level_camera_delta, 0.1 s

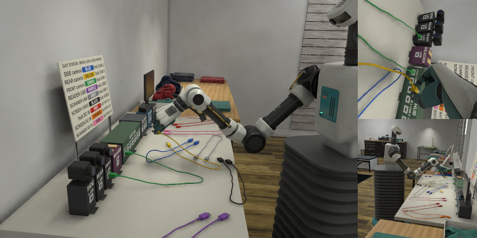R -79 391 1129, -45 76 47, -64 9 -76, 3, tips 17 35 124, 16 59 125, 6 45 62, -10 43 56, -22 42 51. Base. Camera 1325, 1 28 96, 100 -2 0

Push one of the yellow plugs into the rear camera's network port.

R499500500500500500497t502513496i502487495m500500501r500500500l500500500 B502510528
